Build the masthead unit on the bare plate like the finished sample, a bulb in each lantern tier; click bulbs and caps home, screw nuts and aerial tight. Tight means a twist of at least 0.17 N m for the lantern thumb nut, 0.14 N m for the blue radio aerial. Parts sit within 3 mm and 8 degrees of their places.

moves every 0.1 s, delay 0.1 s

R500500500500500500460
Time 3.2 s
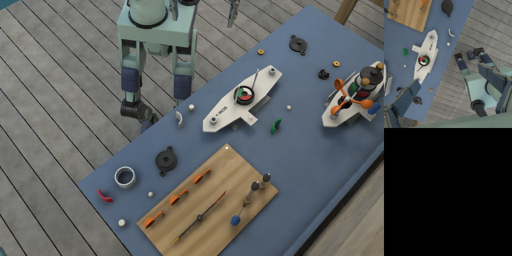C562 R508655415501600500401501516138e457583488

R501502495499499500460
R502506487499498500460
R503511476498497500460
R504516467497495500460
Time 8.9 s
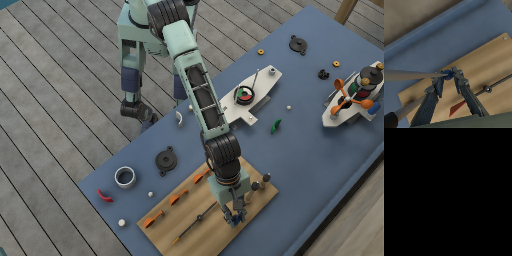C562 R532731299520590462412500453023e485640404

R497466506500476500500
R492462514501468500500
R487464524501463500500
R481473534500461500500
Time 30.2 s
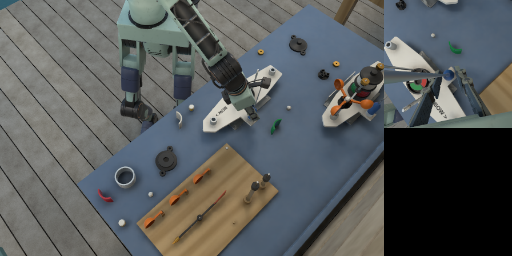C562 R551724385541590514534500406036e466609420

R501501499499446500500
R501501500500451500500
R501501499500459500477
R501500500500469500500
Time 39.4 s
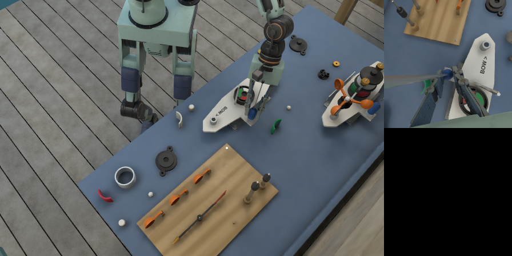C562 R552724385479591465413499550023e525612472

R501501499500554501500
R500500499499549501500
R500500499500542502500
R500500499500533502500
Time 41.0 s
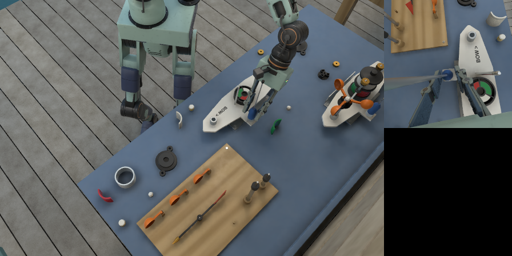C562 R551724385481591462410499544036e524611473

R499500501500444499500
R499500500500452499500
R500500500500458500500
R500500499500461500500
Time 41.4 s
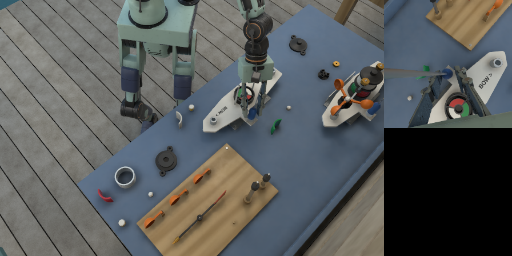C562 R551724386512591460404500470036e505598464

R500499500500466499500e463490467
R500499499500469499500
R500500499500469500500e464498466
R499500498500469500500
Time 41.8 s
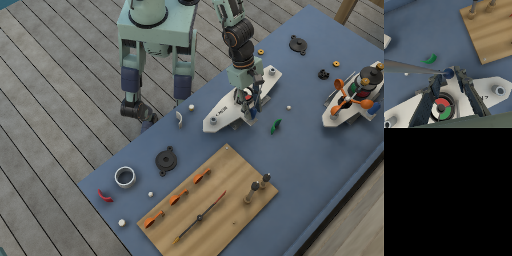C562 R551724386529590468426500433036e492595453

R500500500500466500500e466505465
R499500499500465500500
R500501499500463500500
R500501498500456500500e468522458
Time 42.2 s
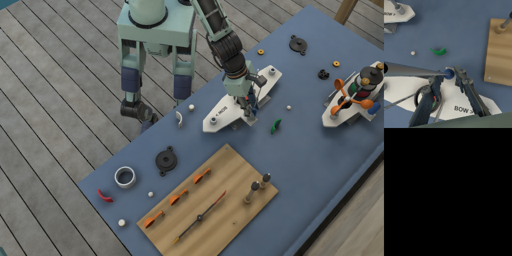C562 R551724385541590488474499403036e475598435

R500500498500448499500
R500500497500443499500
R500500497500443499500e498540459
R501501498500443500500
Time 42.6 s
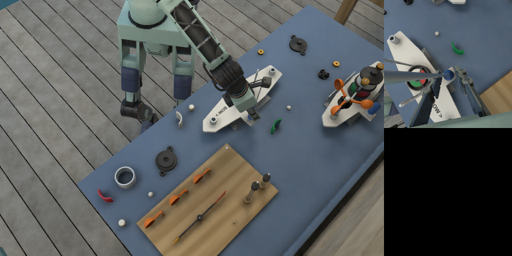C562 R551724384538590522553499415036e467613416

R501501499500445500500
R500501499500451500500
R500500500500460500477
R501499501499470500500
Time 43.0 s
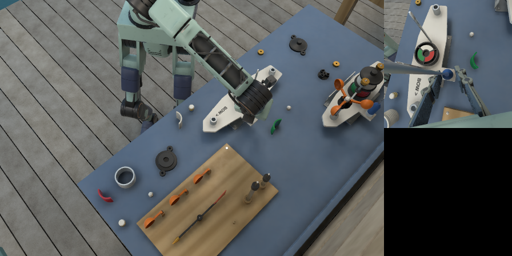C562 R551724384516590541594498467035e474627408

R501500500499482500500
R500500500500505500500
R499501501500528500500
R499501501500544500500
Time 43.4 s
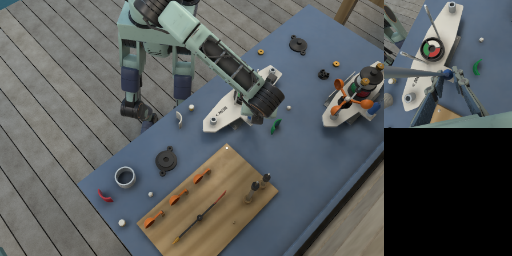C562 R551724384515590541595498469024e476628407

R499502502500552500500
R499502503501555501500
R500502503501555501500
R500502503501555501500
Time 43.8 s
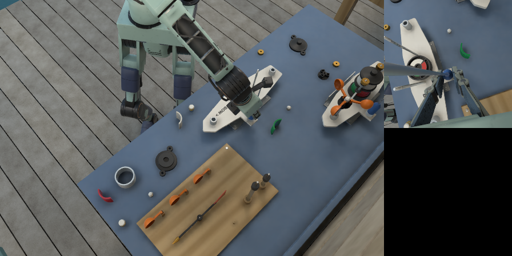C562 R550724384539590521551498414023e467615414

R501502503501554501500
R501502503502547501500
R501502503502541501500
R501502503502539501500
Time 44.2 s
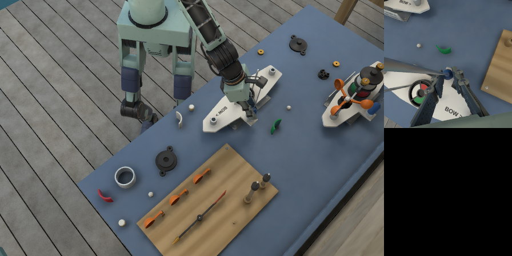C562 R550724385542590485469498405023e475598436

R501502503502534500500
R501502503502531500500e534495532
R501502502503530500500
R501502502503530500500e533502529
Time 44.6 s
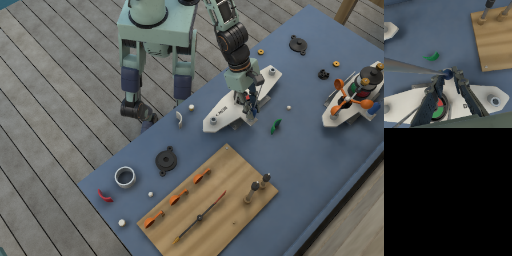C562 R550724385531590469431499427023e487595449

R501502502502531500500e532505528
R501502502502532499500
R501502502502534499500e532512525
R501502501502543500500
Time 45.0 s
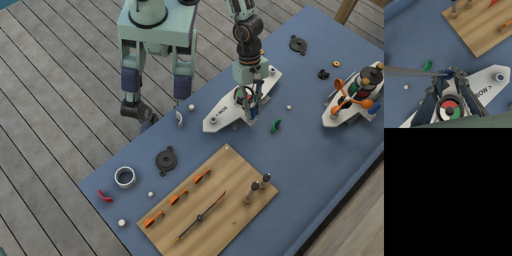C562 R551724385514590459406499466024e502597462

R501502500502552500500
R501502499501556500500
R501501497500557500500
R500501498500558500500
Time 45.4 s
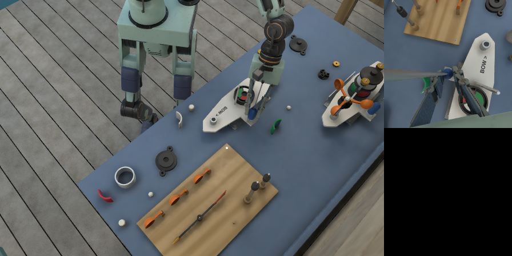C562 R552724386479591465413499550025e525612472

R500501498499557501500
R500500499499552501500
R501500499500543500500
R501500500500533500500
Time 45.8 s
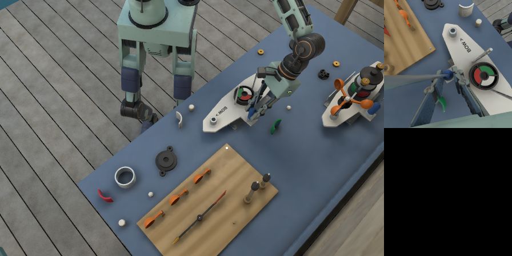C562 R552724385461591486464499593024e534626465

R500500499500522500500
R500500500500513500500
R499500500500505501500
hold
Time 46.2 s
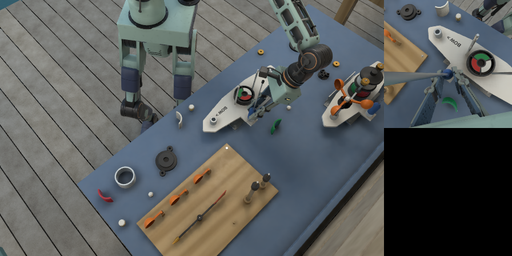C562 R552724385459591497490499600024e536632458

hold
R499500500500501501512
R499499500
hold
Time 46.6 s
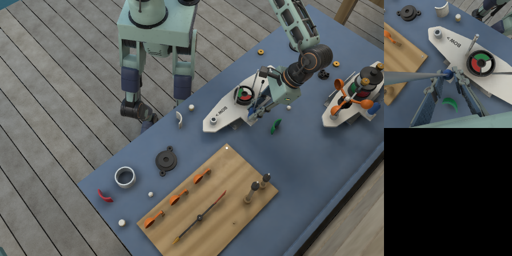C562 R552724385458591497491499600035e536633457

hold
hold
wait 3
R500501500
hold
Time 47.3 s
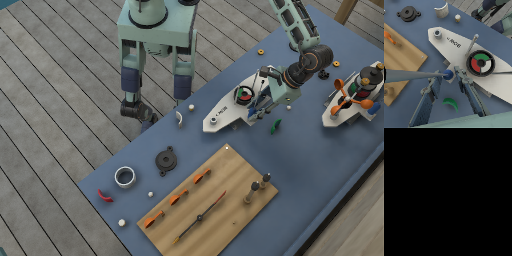C562 R552724385458591498491499600036e536633457

hold
hold
R505495501
R511490501
R514487501
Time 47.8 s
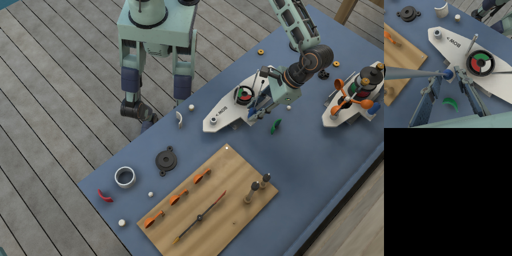C562 R554723385458591498491499600036e536633457

R514484502500500499500
R509474501500498497500
R501464500501496495500
R484463500501495494500
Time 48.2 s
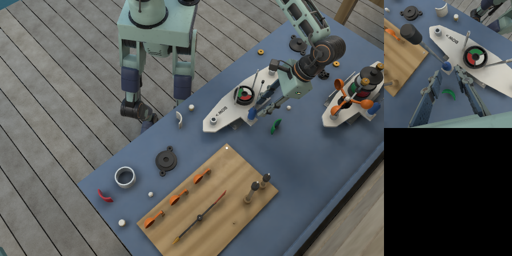C562 R559713385461592497489499599036e533628458

R467470499501494494500
R456484499501493493500
R448499498502493493510e469462513
R446509499502493493500
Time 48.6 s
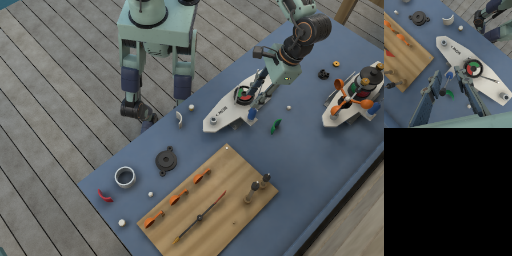C562 R543703385471596495479499598036e520610464

R448512501502493493500
R447513506502493494500
R449513511502493494500
R453514519502493493500
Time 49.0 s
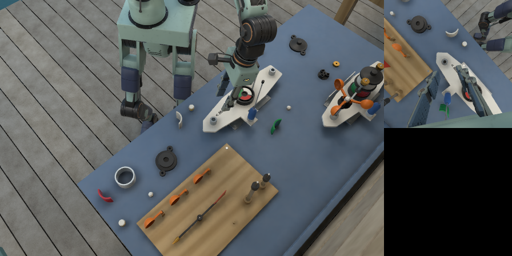C562 R520708386482598495469499595046e505597465

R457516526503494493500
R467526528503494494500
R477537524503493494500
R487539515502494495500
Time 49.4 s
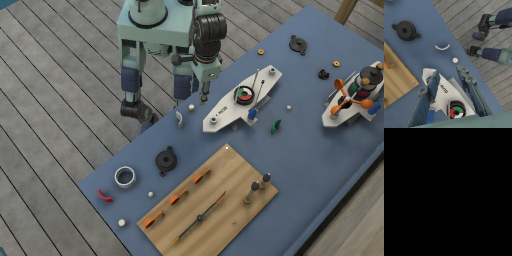C562 R503717397494600497459500591046e492591465

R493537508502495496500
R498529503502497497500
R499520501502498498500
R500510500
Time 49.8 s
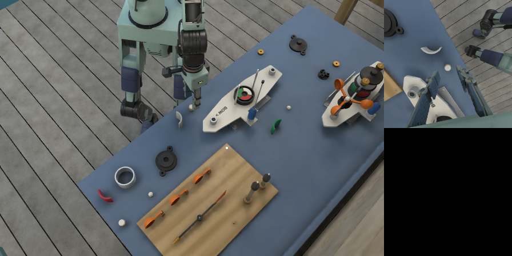C562 R500731400499600499454500589046e494594458

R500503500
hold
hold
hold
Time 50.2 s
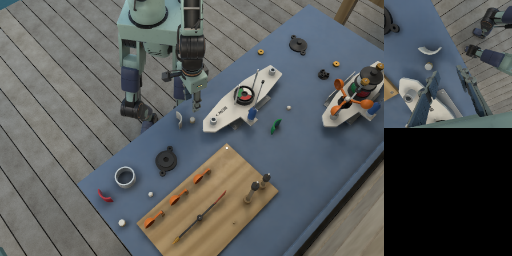C562 R500734401500600500453500588046e495595456

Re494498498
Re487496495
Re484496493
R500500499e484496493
